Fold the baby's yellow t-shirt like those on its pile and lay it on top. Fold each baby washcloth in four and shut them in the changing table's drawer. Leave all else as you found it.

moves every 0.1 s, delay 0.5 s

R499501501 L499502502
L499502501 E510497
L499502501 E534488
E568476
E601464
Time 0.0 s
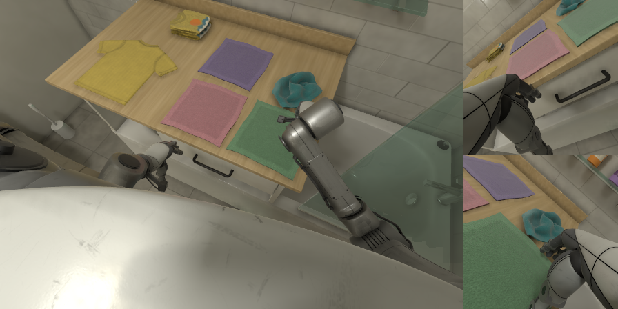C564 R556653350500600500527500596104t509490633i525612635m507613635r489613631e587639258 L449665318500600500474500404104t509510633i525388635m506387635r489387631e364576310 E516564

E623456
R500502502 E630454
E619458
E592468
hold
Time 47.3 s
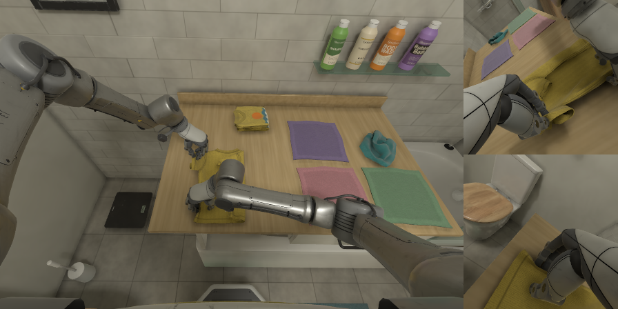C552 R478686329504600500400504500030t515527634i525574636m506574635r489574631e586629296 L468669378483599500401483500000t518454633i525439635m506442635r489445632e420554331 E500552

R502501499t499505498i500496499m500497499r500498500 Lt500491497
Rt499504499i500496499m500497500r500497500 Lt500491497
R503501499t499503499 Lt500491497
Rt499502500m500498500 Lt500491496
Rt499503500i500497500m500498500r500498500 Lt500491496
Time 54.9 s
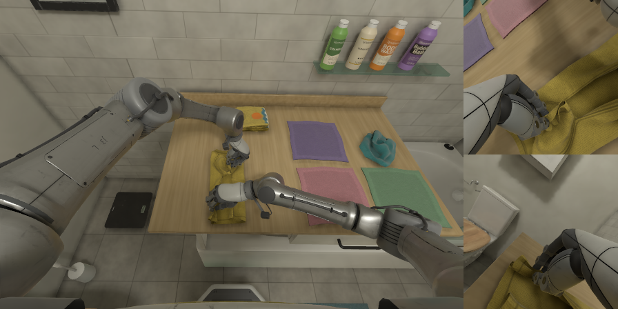C552 R490684329457590500410457500000t518545632i525560635m507560634r489556632e610626287 L503682379454589500411454500000t518454633i525440635m506442635r489446632e461574333 E500552

R499500499500500493500t499497500i500502500m500501500r500502500 Lt501489496
R499500499500500493500t499496500i500504500m500504500r500504500 Lt501489496
R499500498500500492500t500501500i500501500m500501500r500501500 Lt501490496
R498500498500500491500t499497500i500503500m500503500r500504500 Lt501490496
R498499498500500491500t500499500i500501500m500501500r500501500 Lt501490496
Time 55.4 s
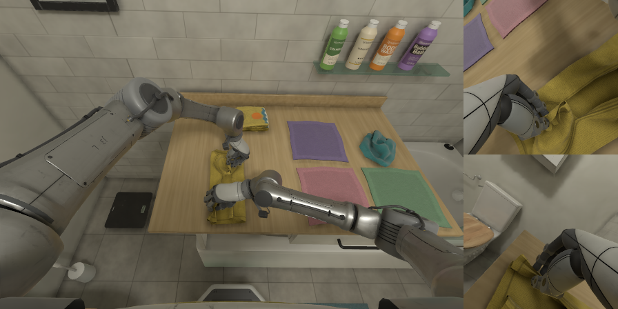C552 R489683329464593500407464500009t517538634i525563635m507564635r489563632e609627287 L503682379454589500411454500000t518454633i525440635m506442635r489446632e461574333 E500552

R498499497501500490500t499496500i500504500m500504500r500504500 Lt501489496
R498499496501500490500t500499500i500501500m500501500r500501500 Lt501489496
R498500495500500490500t499496500i500504500m500504500r500504500 Lt501490496
R498501494500500491500t500499500i500501500m500501500r500501500 Lt501490496
R498500494500500491500t499496500i500504500m500504500r500504500 Lt501490496
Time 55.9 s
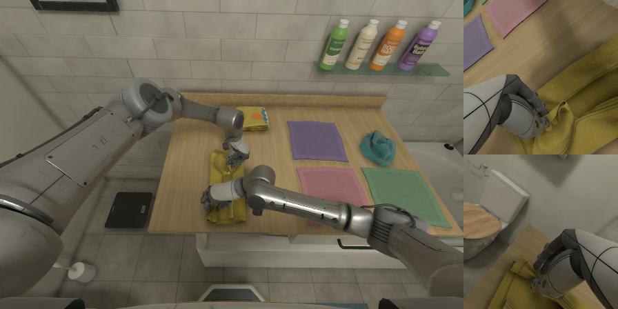C552 R489683328478597500403478500018t516534634i525568635m507568635r489568632e605628288 L503682379454589500411454500000t518454633i525440635m506442635r489446632e461574333 E500552

R498500495500500491500t500499500i500501500m500501500r500501500 Lt501489496
R499500495500500492500t499496500i500504500m500504500r500503500 Lt501489496
R499500494500500492500t499494500i500506500m500506500r500506500 Lt501489496
R500500495t499491500i500509500m500509500r500509500 Lt501490496
R500500498500500498500t499492500i500507500 Lt501490496
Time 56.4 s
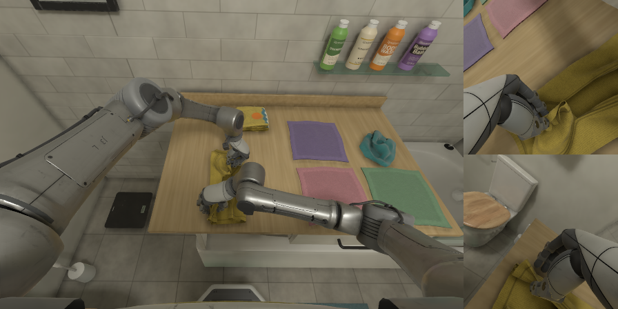C552 R488683326494600500400494500025t515530634i525571635m507571635r489572632e600628291 L503682378454589500411454500000t518454633i525440635m506442635r489446632e462574333 E500552

R501501499r500504500 Lt501490496
Lt501489496
Lt501489496
Lt501489496
R502501499500500499500 Lt501490496
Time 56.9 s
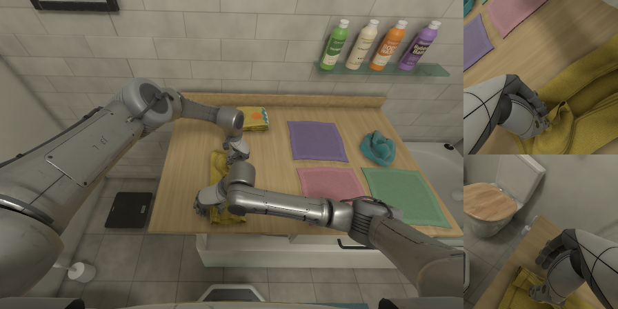C552 R487682324507600500400507500042t514522634i525580635m507580635r489581632e595628294 L503682378454589500411454500000t518454633i525440635m506442635r489446632e462574333 E500552

R504501499500500498500 Lt501490496
R506501498500500497500t500501500 Lt501490496
R508501498500500496500 Lt501489496
R509501498500500496500i500499500r500499500 Lt501489496
R510501499500500496500 Lt501489496
R511501499500500496500 Lt501490496
R513501499 Lt501490496
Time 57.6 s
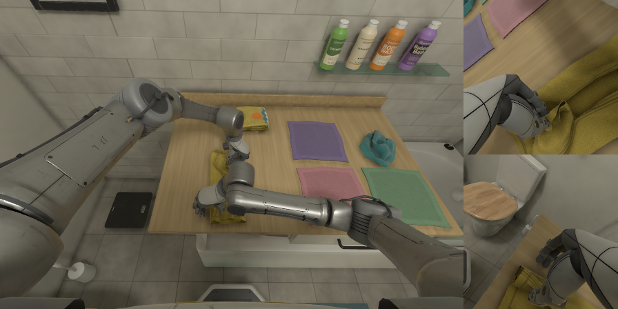C552 R488682324508600500400508500047t513519634i525582635m507582635r489583632e595628295 L503682378454589500411454500000t518454633i525440635m506442635r489446632e462574333 E500552

R515501499500500498500 Lt501490496
R517501499 Lt501489496
R517501499 Lt501489496
R518501500m500499500 Lt501489496
R517501499 Lt501490496
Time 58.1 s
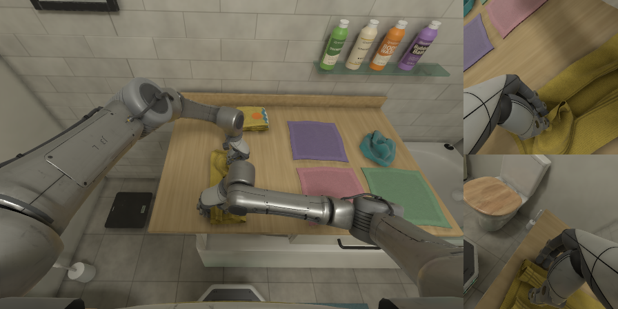C552 R492682324515599500401515500046t513520634i525582635m507582635r489582632e596627296 L503682378454589500411454500000t518454633i525440635m506442635r489446632e462574333 E500552

R517501500 Lt501490496
R516501499 Lt501490496
R515500499 Lt501489496
R513499499500500501500 Lt501489496
R511496500500500503500 Lt501490496
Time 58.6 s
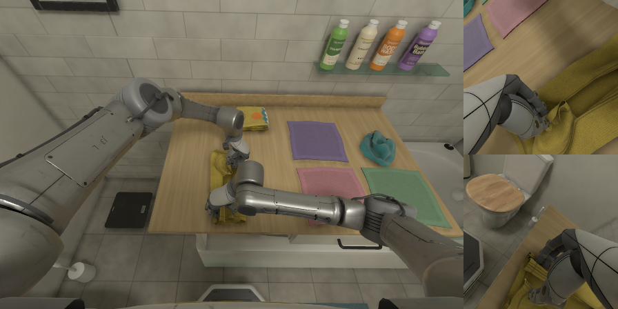C552 R499682324517599500401517500046t513520634i525582635m507582635r489582632e602625294 L503682378454589500411454500000t518454633i525440635m506442635r489446632e462574333 E500552

R509492499500500504500 Lt501490496
R507489499500500504500 Lt501490496
R506489499500500503500 Lt501489496
R504494499 Lt501489496
R503499500500500501500 Lt501489496
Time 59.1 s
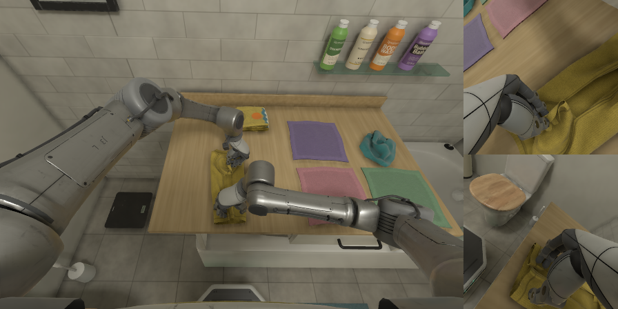C552 R507682324517599500401517500046t513520634i525582635m507581635r489582632e609623292 L503682378454589500411454500000t518454633i525440635m506442635r489446632e461574333 E500552

R501501500 Lt501490496
Lt501490496
R502500499 Lt501490497
R506498500500500502500 L502501499500500498500t500495498i499505498m500501499r500497500
R509496500500500503500 L503501499500500496500t499502500i499500499m500498500r500493500
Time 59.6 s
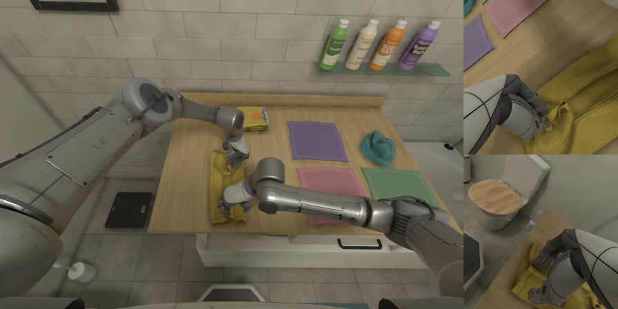C552 R509677324511599501401511500046t513520634i525582635m507581635r489582632e614621291 L503682379454589500411454500000t518454633i525440635m506442635r489446632e461574333 E500552

R511495500500500504500 L503502499500500495500t499507501i500497500m501495500r500492500
R512495499500500504500 L504502499500500495500
R513496500500500504500 L503502498500500495500t499508501i500495501m500495501r500494500
R514496500500500504500 L504501498500500494500t499504500i500497500r500497500
R514496500499500504500 L504501499500500494500t499504500i500496500m500496500r500496500
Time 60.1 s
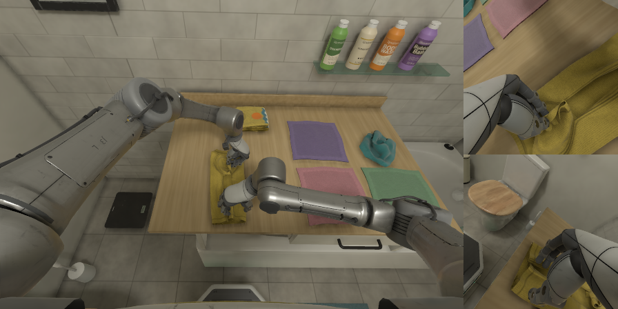C552 R510677324510599501401510500046t513520634i525582635m507581635r489582632e615621291 L503682378454589500411454500000t518454633i525440635m506442635r489446631e461574333 E500552

R515497500499500503500 L504502499499500494500t500502500i500498500m500498500
R515497500500501502500 L505502499500500493500t499503500i500497500m500497500r500496500
R516498501 L506502498500500492500
R516498501 L506500499500500491500t499504500i500496500m500496500r500496500
R517498500500501500500 L506500500500500491500t500502500i500498500m500498500r500498500
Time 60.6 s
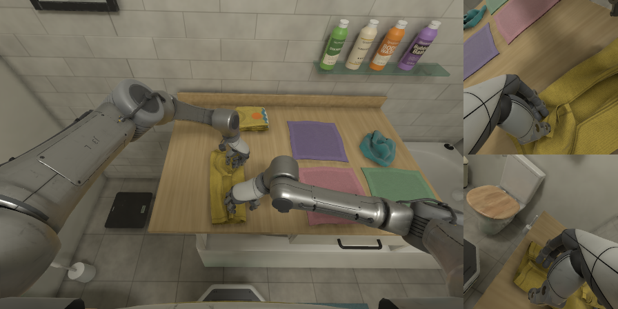C552 R515674324503600501400503500046t513520634i525582635m507581635r489582632e622618288 L505683378463593501407463500011t516463634i525436635m506436635r489435631e456576333 E500552

R518498500 L507501499500500491500t499504500i500496500m500496500r500496500
R520499501500502500500 L508501499500500491500t500502500i500498500m500498500r500498500
R521498502500502500500 L509501499500500491500t499504500i500496500m500496500r500496500
R522497503499502500500 L510501499500500491500t500502500i500498500m500498500r500498500
R525496505499503500500 L512500499500500490500t499504500i500496500m500496500r500496500
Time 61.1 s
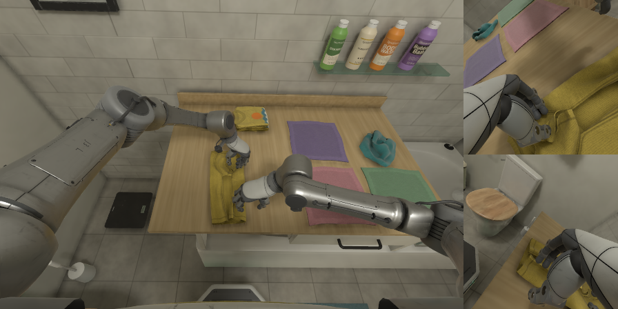C552 R522672325500600501400500501046t513520634i525582635m507581635r489582632e628614285 L507683378475597500403475500019t516467634i525432635m506431635r489431631e450579333 E500552

R528496507500504500500 L513500499500500489500t500502500i500498500m500498500r500499500
R530496508500505500500 L513499499500500489500t499504500i500496500m500496500r500497500
R529497509500504500500 L511498500500499491500
R528498510500504500500 L508494502500497495500
R527498510500505500500 L506489504500496498500
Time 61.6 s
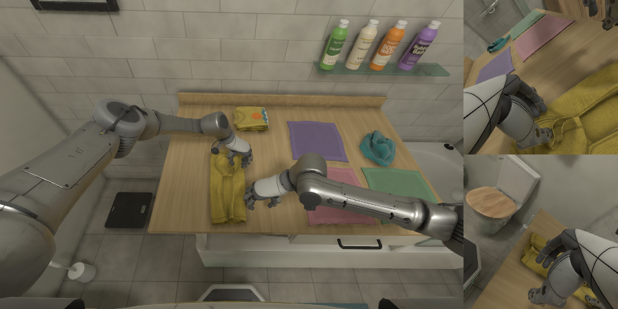C552 R531670326500600500400500504046t513520634i525582635m507581635r489582632e635609281 L512683378491600500400491500029t515472634i525427635m506427635r489426631e445585330 E500552

R526498511500505500500 L504485505500495500500
R522499510500504500500 L503484505500496500500
R513500506 L502490503
R506501502
hold
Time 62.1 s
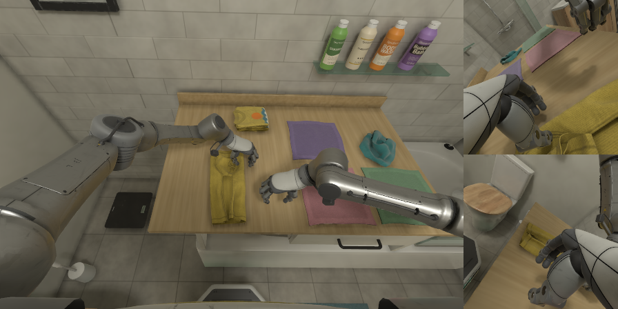C552 R545667330500600500401500512046t513520634i525582635m507581635r489582632e643601278 L517682379507600500400507498038t514476634i525422635m506422635r489422632e442592327 E500552

hold
hold
hold
R502502498 L501500499
L500500499
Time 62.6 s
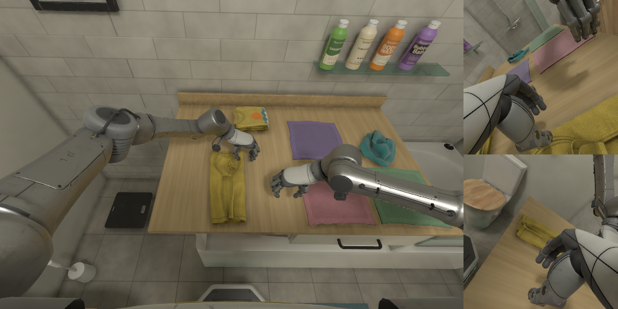C552 R553666334500600500402500517046t513520634i525582635m507581635r489582632e646597276 L518676381507600500400507493038t514476634i525422635m506422635r489422632e440588329 E500552

hold
hold
hold
R500501504499503501500 L499499501499497500500
R499501509499506501500 L495498502499494500500r500499500
R498502514499508501500 L492496503498491501500
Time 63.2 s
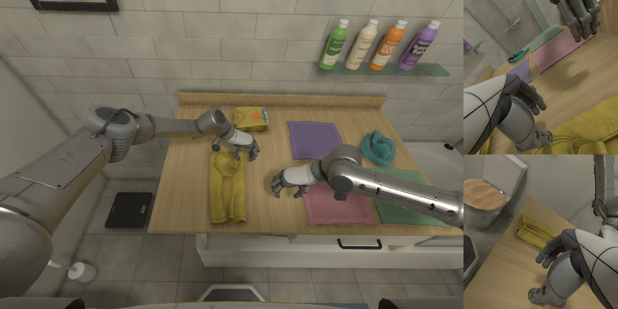C552 R553666334500600500402500517046t513520634i525582635m507581635r489582632e647597275 L518676381507600500400507493038t514476634i525422635m506422635r489422632e440587329 E500552

R497502517499509501500t500501500 L491496503498490501500t500501500i500499500m500499500r500499500
R495501519498511501500 L489495504498489501500
R494501521498513501500 L488496504497487501500t500501500r500499500
R493502523498514501500 L487496505497486501500t500501500
R492503525498515501500i500499500 L487496505497485501500t500501500i500499500m500499500r500499500
R490503527498516501500 L485497505497484501500t500501500
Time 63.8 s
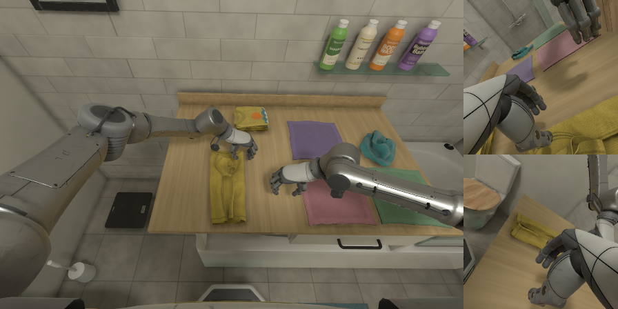C552 R552666337500600499403500524046t513520634i525582635m507581635r489582632e645599276 L516675382507600499401507486038t514476634i525422635m506422635r489421632e438586329 E500552

R489503528498517501500 L485497506497483501500t500502500i500499500m500499500r500499500
R487503529498517502500 L485498506497482501500i500499500m500499500
R487503530498518502500m500499500r500499500 L485498506497481501500t500501500
R486504531499518502500 L485500505497481500500
R485504531499517502500 L486501506497481499500
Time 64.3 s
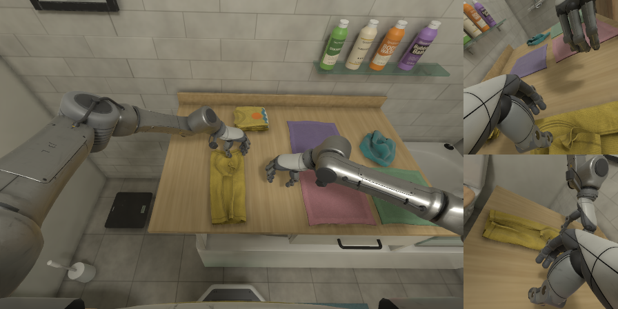C552 R548667349497600495411500546045t514520634i525581635m507581635r489582632e639605280 L509673385506600496407504463040t514477634i525421635m506421636r489420632e432579331 E500552

R482506530499517502500 L486502506498482498500
R481507529500517502500 L487503505498482498500
R481509528500516502500 L488505504499482498500
R480510527500515502500 L489505504499482498500
R480511526500515502500 L490507504499483498500
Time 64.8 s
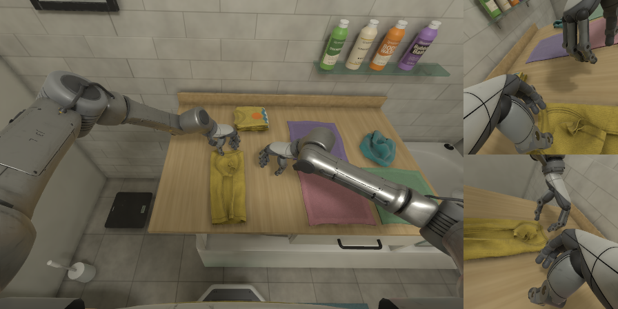C552 R541668364492599492429500571044t514520634i525581635m507581635r489581632e627615285 L500672388507599493424501435043t514479634i525420635m507419636r489419632e429570332 E500552

R480512525500514502500 L491506504499484498500
R481512523500513502500 L492507503499485498500e482511494
R482511521500512501500 L493507503499486499500e480515493
R483510518500511501500 L494508502499488499500
R484509515500510501500 L495507502499490499500
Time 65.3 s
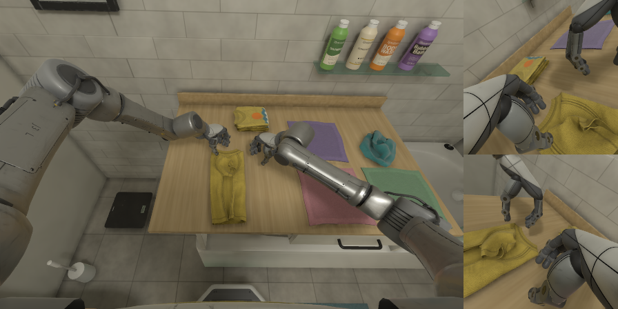C552 R531671379486599492452500588044t514520634i525581635m507580635r489581632e610623291 L492673391514599493448501414043t514479634i525420635m507419636r489419632e428565333 E500552

R487508513500508501500 L497506502499491499500
R490506511501506501500 L498505501500492499500e481515492
R495505506501504501500 Le478514491
hold
L503499500500500500500
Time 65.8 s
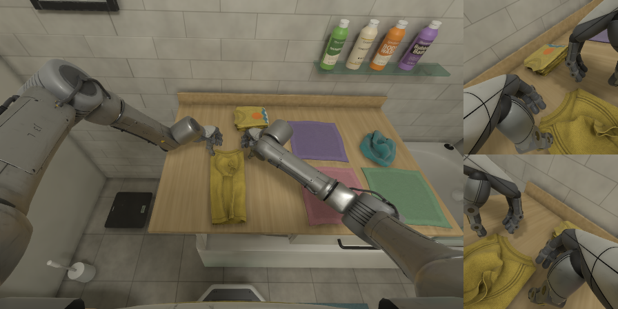C552 R520676391482598494473501596044t514520634i525581635m507580635r489581632e593627296 L487677394518598495472500404043t514479634i525420635m507419636r489419632e428565333 E500552

hold
L503500499
hold
L502500499
R501500499
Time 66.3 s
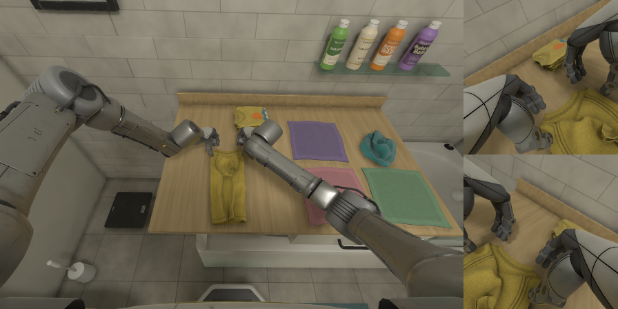C552 R516679396480598496483500598044t514520634i525581635m507580635r489581632e584628298 L485679395520598497482500402043t514479634i525420635m507419636r489419632e427568332 E500552

L503499499
R501500500
hold
R501500499
hold
R501502499 L503501499
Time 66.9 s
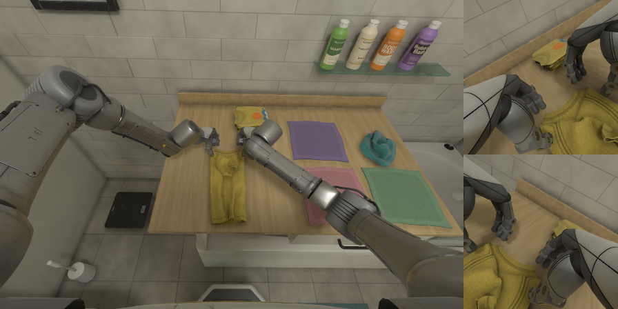C552 R516679396480598496482500598044t514520634i525581635m507580635r489581632e584628298 L485679395520598496482500402043t514479634i525420635m507419636r489419632e427568332 E500552

R501504498500499499500 L504504499500501501500
R500508497500498498500 L505507498500502502500
R499511497500497497500 L505510498501503503500
R498513497501496497500t500501500 L506512497501504503500
R498512497501495497500 L505513497501504503500
R499511497501496498500 L505511497501504503500
R500509498501497498500 L505509497500503502500
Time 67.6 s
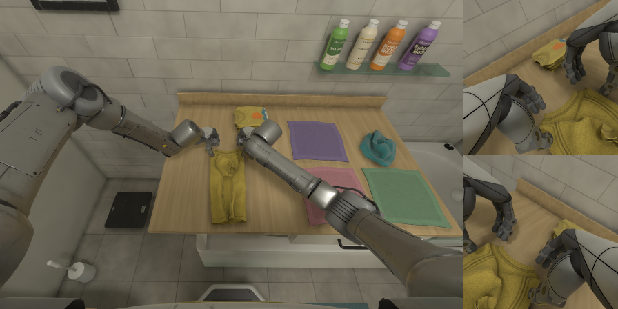C552 R515679396480598496482500598044t514520634i525581635m507580635r489581632e584628298 L486679395520598496482500402043t514479634i525420635m507419636r489419632e428568332 E500552

R500506498 L504505498500502501500
hold
hold
L503502499
hold
